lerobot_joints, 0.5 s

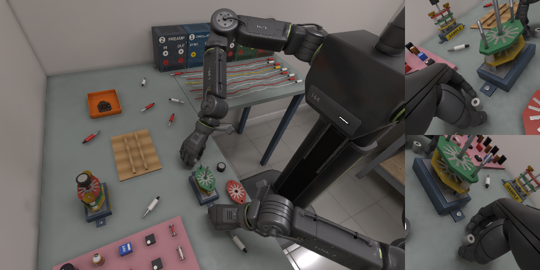R joints 96 38 -124 106 45 -36 72, 532 -103 17, -1 3 -100, 91 42 0, 26, tips 12 20 104, 18 59 105, 4 58 105, -11 59 102, -24 61 92. L joints 50 43 -64 98 61 -50 30, 541 96 17, -13 -28 -95, -91 42 0, 16, tips 13 -19 105, 12 -59 106, 6 -36 62, -8 -34 55, -18 -33 50. Torso joints 697. Base. Camera 738 275 619, -34 -59 -73, -91 41 9
{"right_j1.pos": 95.6, "right_j2.pos": 38.1, "right_j3.pos": -124.2, "right_j4.pos": 105.6, "right_j5.pos": 44.8, "right_j6.pos": -36.1, "right_j7.pos": 71.7, "right_grip.pos": 32, "right_thumb_x.pos": 12.5, "right_thumb_y.pos": 20.2, "right_thumb_z.pos": 104.5, "right_index_x.pos": 17.8, "right_index_y.pos": 59.0, "right_index_z.pos": 104.9, "right_middle_x.pos": 3.7, "right_middle_y.pos": 58.2, "right_middle_z.pos": 105.1, "right_ring_x.pos": -10.6, "right_ring_y.pos": 59.3, "right_ring_z.pos": 102.2, "right_little_x.pos": -23.5, "right_little_y.pos": 61.2, "right_little_z.pos": 91.7, "left_j1.pos": 50.5, "left_j2.pos": 42.6, "left_j3.pos": -64.0, "left_j4.pos": 98.0, "left_j5.pos": 60.7, "left_j6.pos": -50.2, "left_j7.pos": 29.8, "left_grip.pos": 19, "left_thumb_x.pos": 12.6, "left_thumb_y.pos": -19.4, "left_thumb_z.pos": 104.6, "left_index_x.pos": 12.4, "left_index_y.pos": -59.0, "left_index_z.pos": 105.8, "left_middle_x.pos": 5.7, "left_middle_y.pos": -36.4, "left_middle_z.pos": 62.2, "left_ring_x.pos": -8.3, "left_ring_y.pos": -33.9, "left_ring_z.pos": 55.4, "left_little_x.pos": -17.7, "left_little_y.pos": -32.9, "left_little_z.pos": 49.8, "t1.pos": 696.7, "forward.pos": 0.0, "left.pos": 0.0, "turn_left.pos": 0.0}

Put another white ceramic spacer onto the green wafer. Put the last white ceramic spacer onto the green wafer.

{"right_j1.pos": 95.5, "right_j2.pos": 37.9, "right_j3.pos": -124.1, "right_j4.pos": 105.6, "right_j5.pos": 44.8, "right_j6.pos": -36.3, "right_j7.pos": 71.8, "right_grip.pos": 32, "right_thumb_x.pos": 12.6, "right_thumb_y.pos": 19.8, "right_thumb_z.pos": 104.5, "right_index_x.pos": 17.7, "right_index_y.pos": 58.4, "right_index_z.pos": 105.1, "right_middle_x.pos": 3.7, "right_middle_y.pos": 58.5, "right_middle_z.pos": 104.9, "right_ring_x.pos": -10.7, "right_ring_y.pos": 59.0, "right_ring_z.pos": 102.2, "right_little_x.pos": -23.4, "right_little_y.pos": 61.1, "right_little_z.pos": 91.7, "left_j1.pos": 50.5, "left_j2.pos": 42.7, "left_j3.pos": -64.0, "left_j4.pos": 98.1, "left_j5.pos": 60.8, "left_j6.pos": -50.2, "left_j7.pos": 29.9, "left_grip.pos": 19, "left_thumb_x.pos": 12.7, "left_thumb_y.pos": -18.7, "left_thumb_z.pos": 104.6, "left_index_x.pos": 12.3, "left_index_y.pos": -58.9, "left_index_z.pos": 105.8, "left_middle_x.pos": 5.6, "left_middle_y.pos": -36.4, "left_middle_z.pos": 62.3, "left_ring_x.pos": -8.4, "left_ring_y.pos": -33.9, "left_ring_z.pos": 55.3, "left_little_x.pos": -18.0, "left_little_y.pos": -33.3, "left_little_z.pos": 49.3, "t1.pos": 696.6, "forward.pos": 0.1, "left.pos": 0.0, "turn_left.pos": 0.0}
